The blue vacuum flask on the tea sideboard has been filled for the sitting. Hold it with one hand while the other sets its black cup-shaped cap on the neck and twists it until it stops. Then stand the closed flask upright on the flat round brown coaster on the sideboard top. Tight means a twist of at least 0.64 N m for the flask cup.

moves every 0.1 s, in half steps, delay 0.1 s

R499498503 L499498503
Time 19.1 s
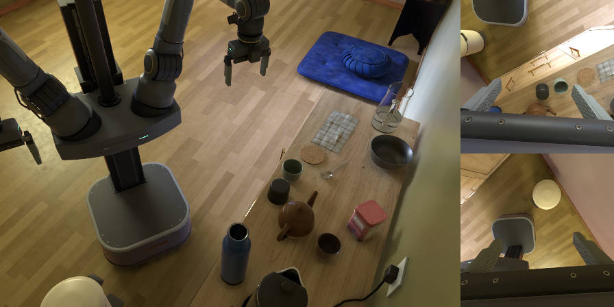C549 R386675385500600500411500455110e353616456 L527673476500600500589500546110e482616540

R501500502 L498498501500498500500
R504502500497500499500 L500500500500496500500
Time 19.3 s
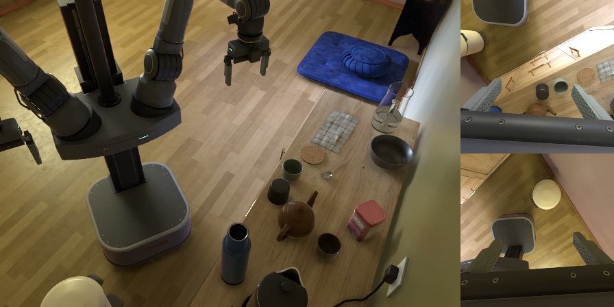C549 R386675385500600500411500455110e353616456 L527672476500600500589500546110e482616539

R517508499493498494500 L505500496500488500500
R531516497488494488500 L510502489500478500500
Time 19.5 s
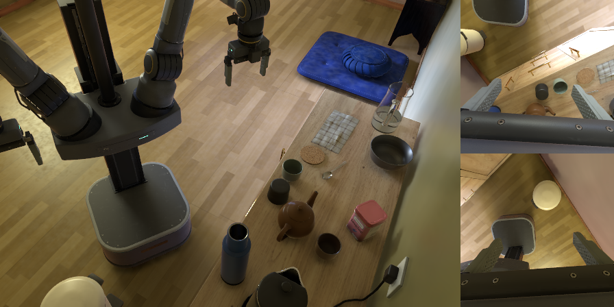C549 R388676384501600498411500454110e352616456 L528673475500600500587500549110e482616539

R554528494483492481500 L517510479500464500500
R578538489477490477500 L525522472500452500500
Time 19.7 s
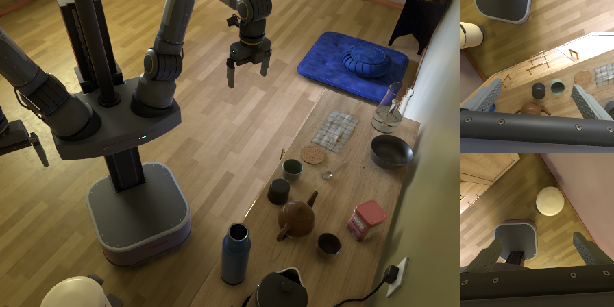C549 R393679384508599492413503451110e351616457 L529674473500600500580500560110e484616536

R597548488471490474500 L532538464500444500500
R608554487469488470500 L534552459499440498500
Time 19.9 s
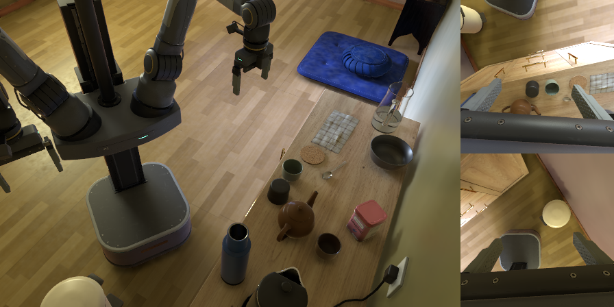C549 R403684382517597483415506448110e351616457 L533677469500600501567500574110e487617532

R617556488468488468500 L535564456499436498500
R617554488468488468500 L537570455499436498500
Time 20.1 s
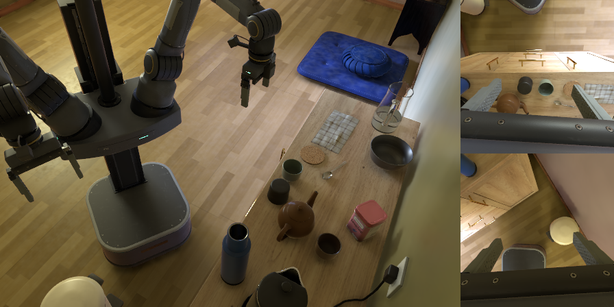C549 R415690380529592473418509443110e353616456 L537684464500600501547499588110e490618526

R615554488468488468500 L538574457498438501500
R617556488467486469500 L537580455498438501500
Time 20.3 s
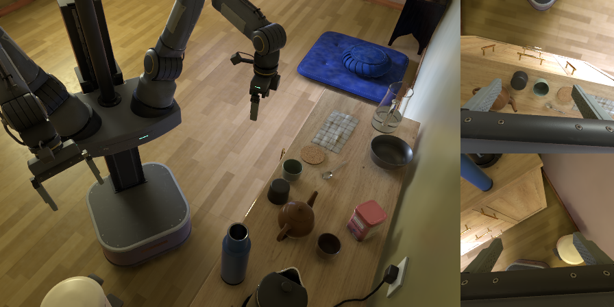C549 R428696379540585465422511438110e356616454 L541692459500600500526500597110e494620520

R615554488467486471500 L537578455499438498500
R615554488469488470500 L537576455499438498500
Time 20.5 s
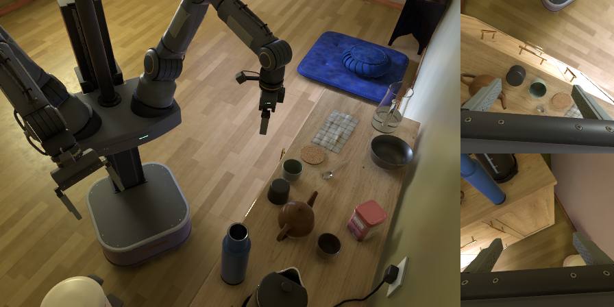C549 R440702377550575458427512433110e362617449 L545701454500600500503500600110e497623513

R615554488468488468500 L537576455499438498500
R616554490468488468500 L537578455500436500500
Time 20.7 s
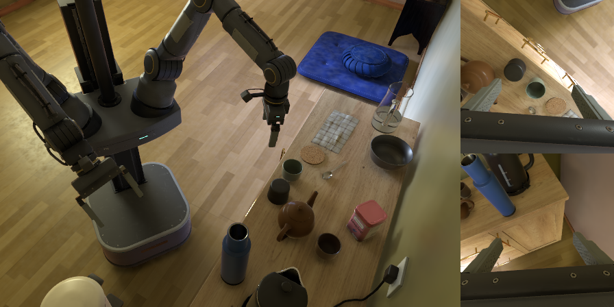C549 R453708376560564452431512429110e370620442 L549709449500600500481500598110e501626506

R616552490468488468500 L537578455500436500500
R616552490467486469500 L537578455499436498500
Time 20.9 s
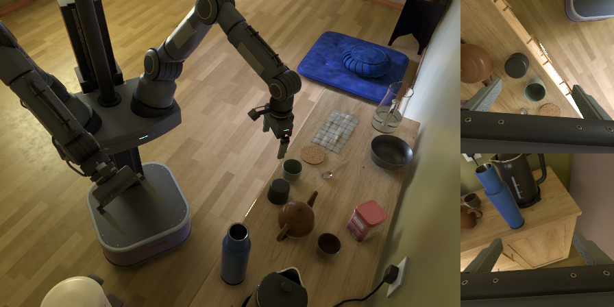C549 R465714375569551449435511425110e380626434 L554718444499600501458499591110e504631498

R612550492467486469500 L532574459499438498500
R613554494468488466500 L531576460499436498500
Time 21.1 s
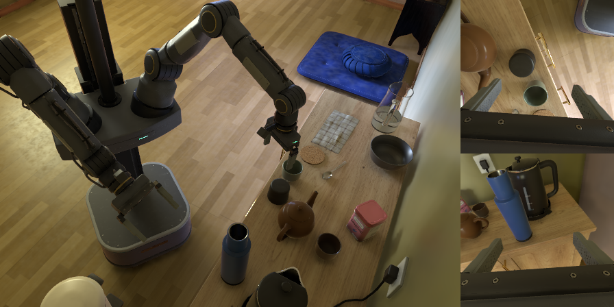C549 R477719374576537447440508420110e390635426 L557726440499600501438499578110e507637491

R604548493468488468500 L526572469499440498500
R594544495470488472500 L517566479499442498500
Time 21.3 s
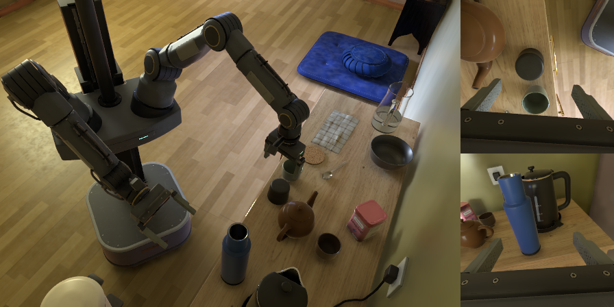C549 R489724373582522447445506417110e400646420 L560734436500600501422499563110e509643485

R579536496473490475500 L510554487499450498500
R557526496480492478500 L504538494497460499500
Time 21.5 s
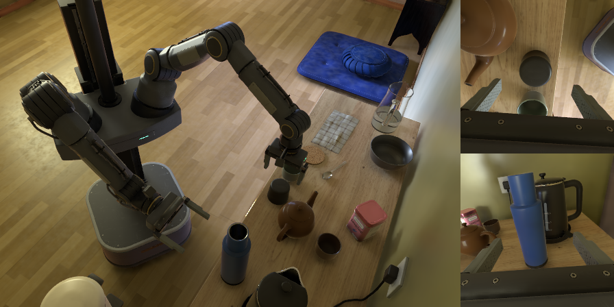C549 R498729372585510449448503415110e407657416 L562741434500600501411500546110e510647482

R537516499485494487500 L501522497497474499500
R518506501492496492500 L498510501500486500500
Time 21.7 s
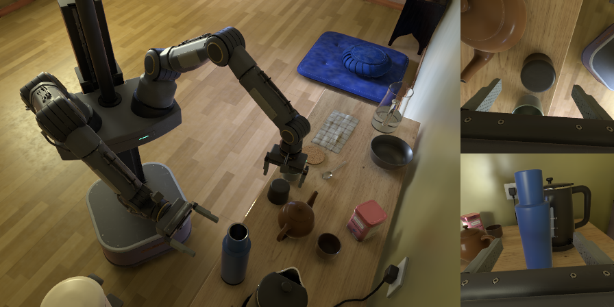C549 R502731372587502450450501413110e411663415 L562744434500600500407500536110e510648481

L498502501500494500500
hold
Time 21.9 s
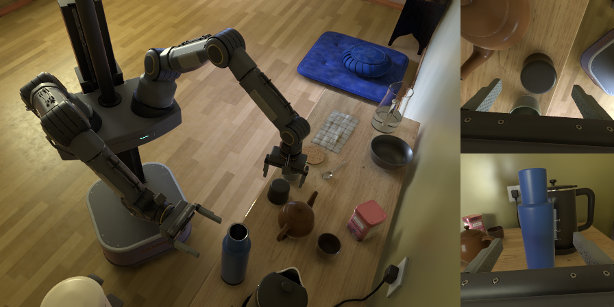C549 R503731372587500451451500413110e411665414 L562744434500600500406500534110e510648480

R498500501 L496498502
hold
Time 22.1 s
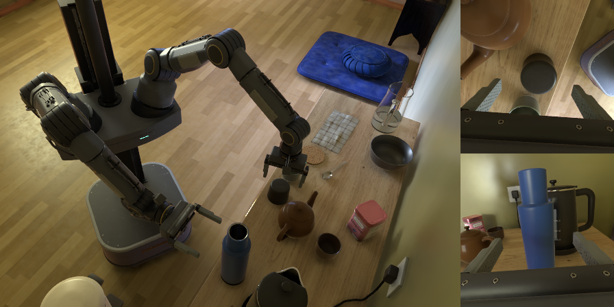C549 R503731372587500451451500413110e411665414 L562745434500600500406500534110e510648480

hold
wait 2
R495496502 L496494500
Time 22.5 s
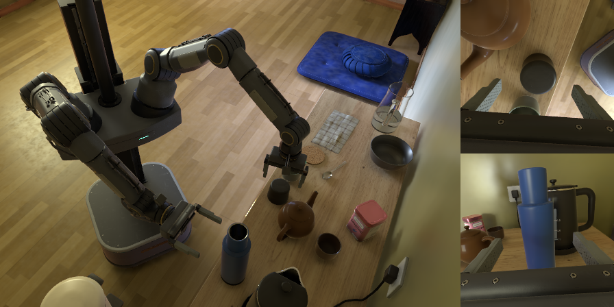C549 R503731372587500451451500413110e411665414 L562745434500600500406500534110e510648480

hold
L496496502
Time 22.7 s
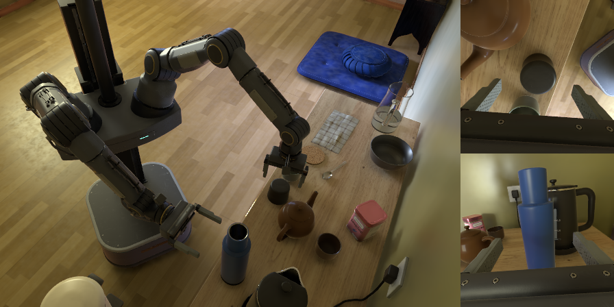C549 R503731372587500451451500413110e411665414 L562744434500600500406500534110e510648480

hold
hold
R507498495 L496506502500498500500
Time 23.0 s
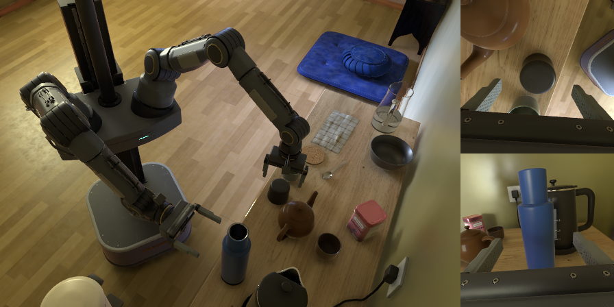C549 R503731372587500451451500413110e411665414 L562744434500600500406500534110e510648480

R518496487500500500484 L496516502500496500484
R543496474 L496536502500492500500
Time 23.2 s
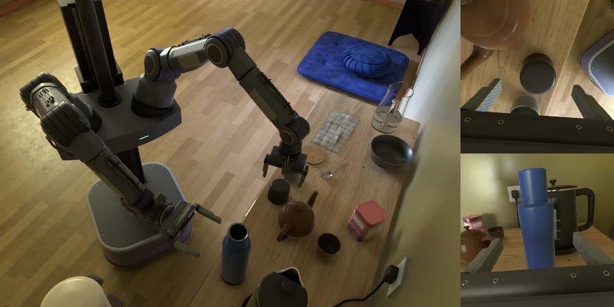C549 R504731371587500451451500413110e412666414 L562745434500600500406500533110e510649480

R565496465 L496554502500488500500
R575498458 L498564501500490500500
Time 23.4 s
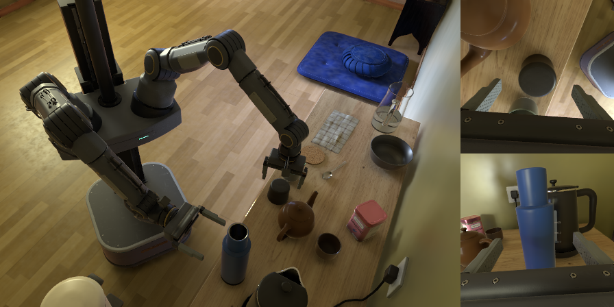C549 R510731368587500451451500413110e415669415 L562750434500600500405500530109e511651478

R575498456 L498564501500494500500
R559498465 L498548501
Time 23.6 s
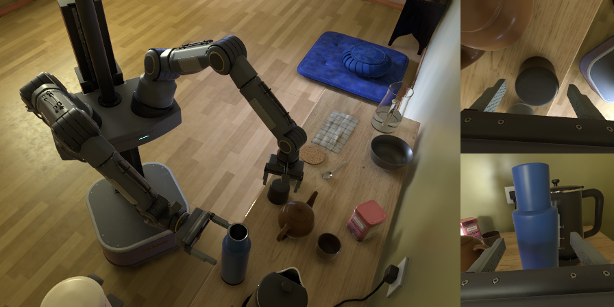C549 R518731363587500451451500413094e419675416 L562757434499600500404499526094e513655476

R542496477 L496536502
R523496488 L496518502
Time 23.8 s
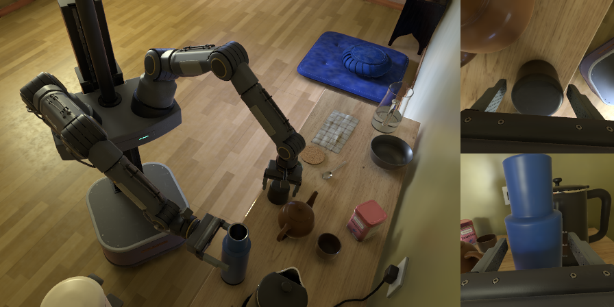C549 R525731360587500451451500413094e421679417 L562762434499600500403499526094e513658476

R510498493 L496508502
R501498497 L498500501
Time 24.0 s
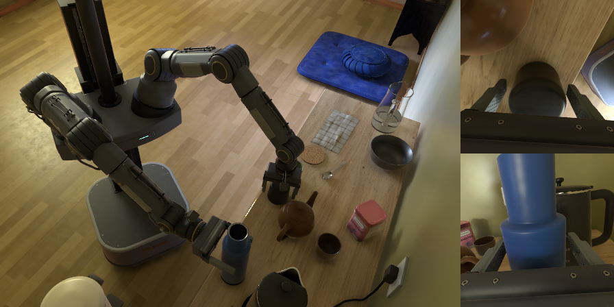C549 R527730359587501451451500413094e422681417 L562764434499600500403500526094e514658475

hold
hold
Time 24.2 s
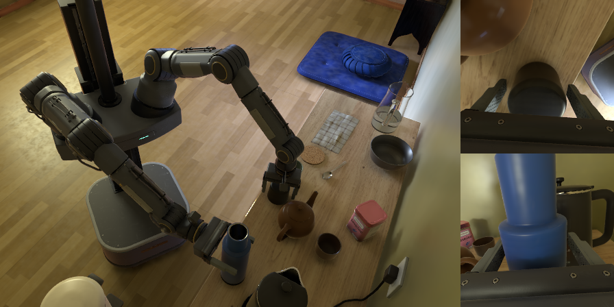C549 R527730358587501451451500413094e422681417 L562764434500600500403500526094e514658475

R496498502500500500460 L497498499500498500460
R496498502499500498460 L497498499499498498460
R498498501499500498460 L496498502499500498460
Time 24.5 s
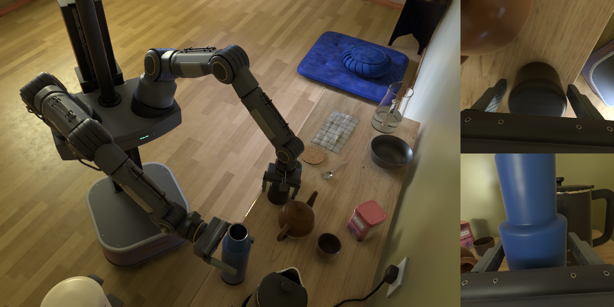C549 R527730358587500451451500413094e422681417 L562764434500600500403500525094e514659475

hold
R496496502500500500460 L498496501500500500460
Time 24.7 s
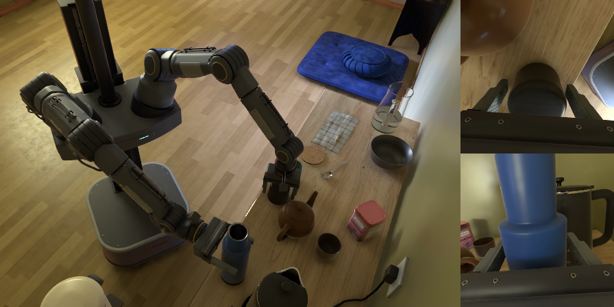C549 R527731358587500451451500413075e422681417 L562764434500600500403500525075e514658475

R496498502500500500460 L498496501500500500490
R496498502500500500490 L498498501500500500490
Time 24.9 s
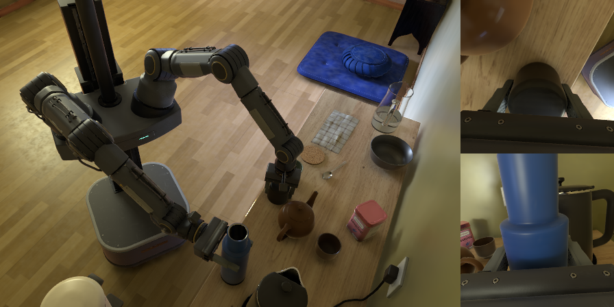C549 R527731358587500451451500413071e422681417 L562764434500600500403500525072e514658475

R496498502500500500490 L498498501500500500490
R496498500500500500490
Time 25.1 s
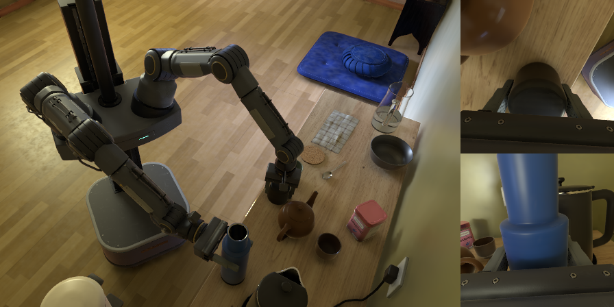C549 R527731358587500451451500413071e422681417 L562764434500600500403500525072e514658475

hold
hold
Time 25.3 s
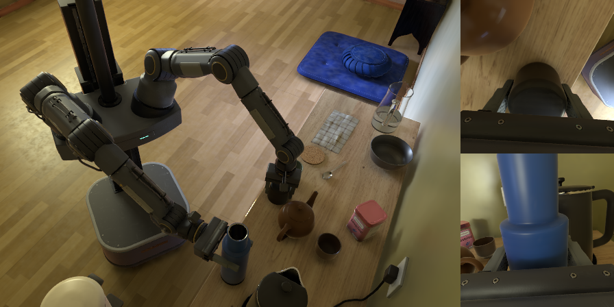C549 R527731358587500451451500413071e422681417 L562764434500600500403500525072e514658475

hold
hold
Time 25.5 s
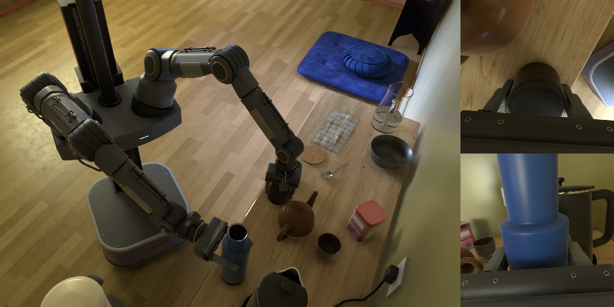C549 R527730358587500451451500413071e422681417 L562764434500600500403500525072e514658475

R496492502 L496482502
R496484502 L496462502
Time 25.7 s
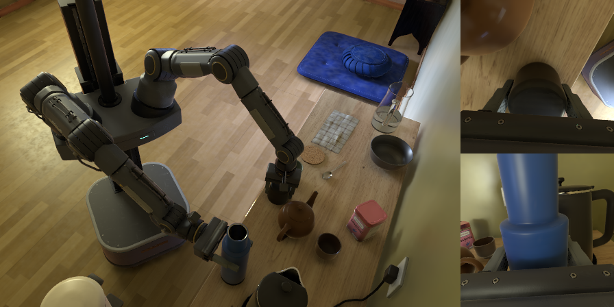C549 R527730358587500451451500413071e422681417 L562764434500600500403500525072e513658475

R496466502 L496426502
R498450501 L497402503
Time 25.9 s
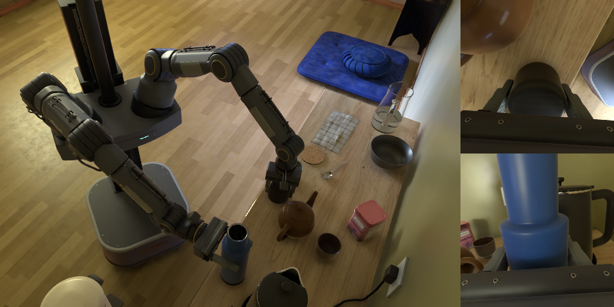C549 R527730358587500451451500413071e422679417 L562759434500600500403500525072e512654477

R499456503 L498414501
R499472503 L498448501
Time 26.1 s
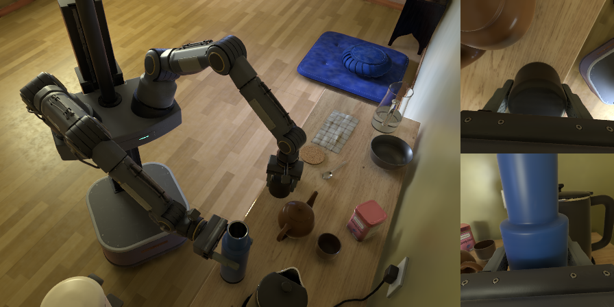C549 R527725358587500451451500413071e421676417 L562748434500600499403500525072e510649479

R498484501 L496478500
hold
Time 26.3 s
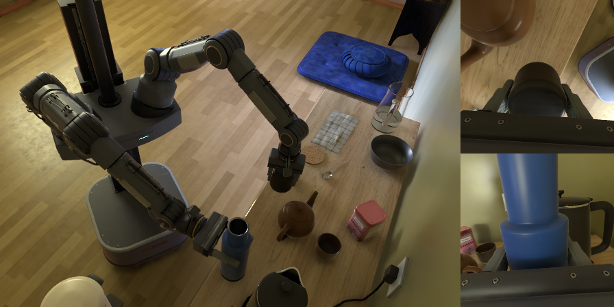C549 R527723358587500451451500413071e421675417 L562745434500600500403500525072e509648480

L496496502
hold
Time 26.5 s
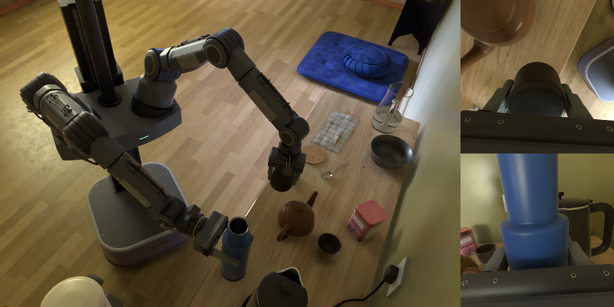C549 R527723358587500451451500413071e421675417 L562744434500600500403500525072e509648480

hold
hold
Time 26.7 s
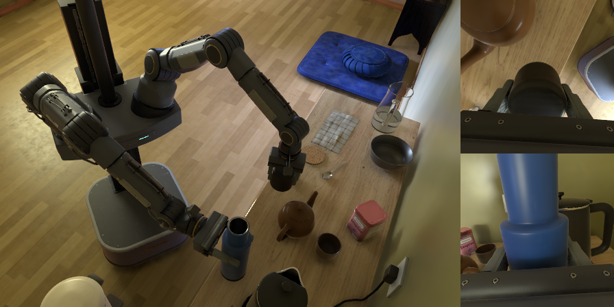C549 R527723358587500451451500413071e421675417 L562744434500600500403500525072e509648480

R497494503
hold
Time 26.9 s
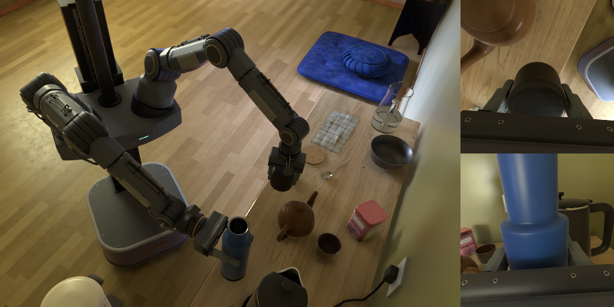C549 R527722358587500451451500413071e421675417 L562744434500600500403500525072e509648480

hold
hold
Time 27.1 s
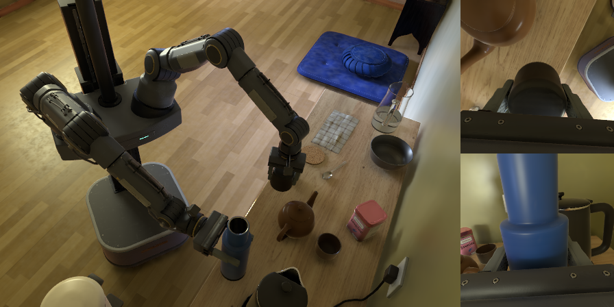C549 R527722358587500451451500413071e421675417 L562744434500600500403500525072e509648480

R497494503 L498492501
R497494508 L498482501500496500500
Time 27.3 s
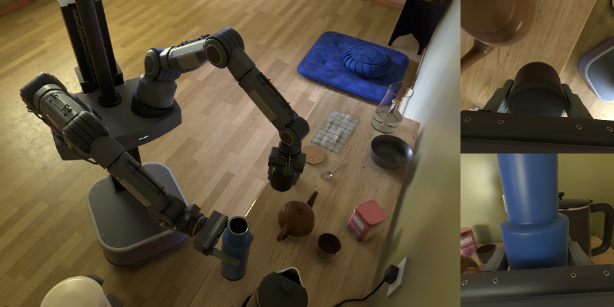C549 R527722358587500451451500413071e421675417 L562744434500600500403500525072e509648480

R499494522500498500500 L496458502500490500500
R502496539500496500500 L496432502500486500500e490480513
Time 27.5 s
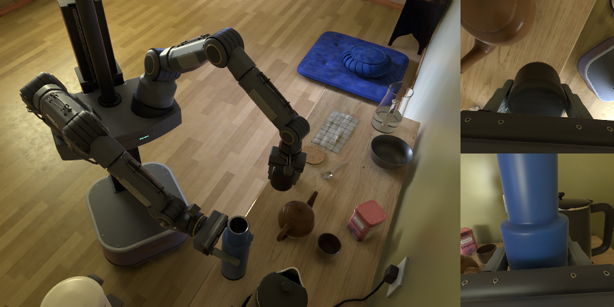C549 R527722359587500451451500413071e421674418 L562742434500600500403500523072e508646480

R505496561500494500500 L496402502500482500500e486472517
R508496582500494500500 L498382501502480499500e481470517
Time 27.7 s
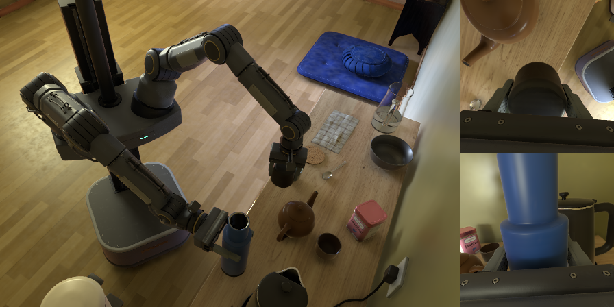C549 R528722364588500453453500412071e421672419 L562734434500600500402500518072e507643483

R511494604500492500500 L498368501502478499500
R513496619500490500500 L497366503500478500500
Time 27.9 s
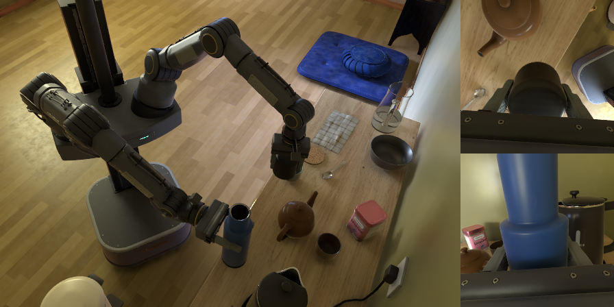C549 R529722373589500455455500411071e423668422 L562721434500600500401500510072e505639485

R514498625500490500500 L496368502500480500500
R514496625499490498500 L494374501500480500500
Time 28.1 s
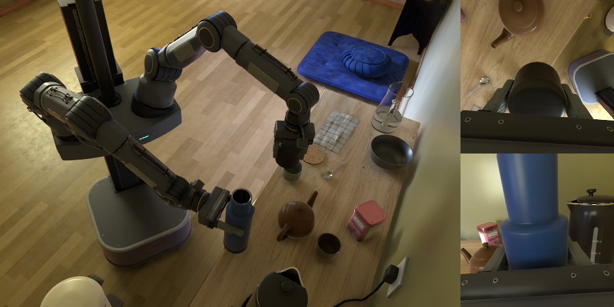C549 R531722387591501458458500409071e425665426 L562707434500600500400500502072e503637486

R515496627500490500500 L479388498500480500500
R514496621500490500500 L462412497500480500500
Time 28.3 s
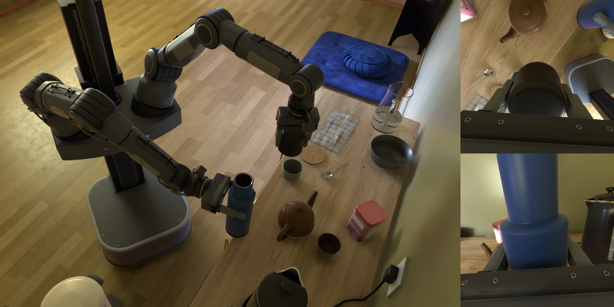C549 R532722400592500461461500408071e427662430 L561693434500600500400500494072e501635486

R512496611500490500500 L436442493500480500500
R508496593499492498500 L414470492502478499500
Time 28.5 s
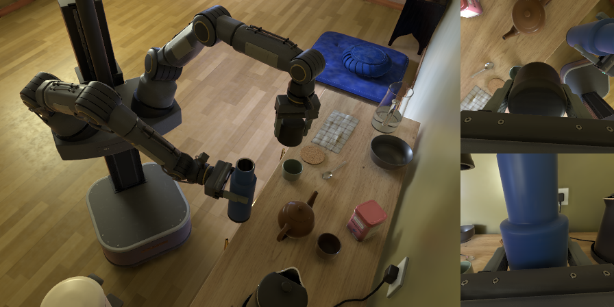C549 R534722413594501465465500406071e430661435 L557685433500600500401500487072e498632488

R506496572499494498500 L397486491502478499500
R503496551500496500500 L395494490500480500500
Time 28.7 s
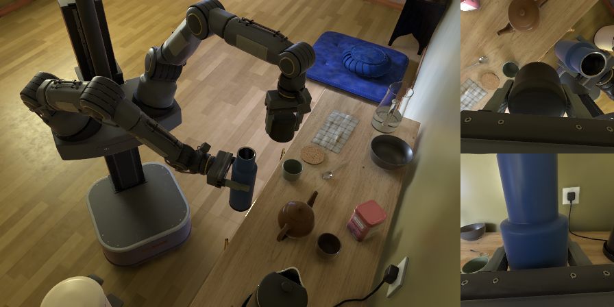C549 R535722422594500467467500406071e431660438 L547683432500600500402500479072e491627491

R502496530500496500500 L408498490500482500500
R500496515 L431498493500484500500
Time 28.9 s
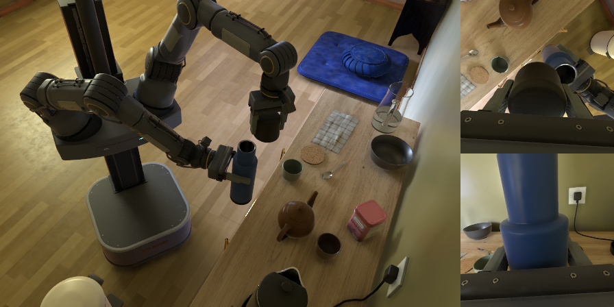C549 R536722427595500468468500405071e432660439 L536683431500600500404500472072e486623493

L459498496
L480498500498496501500
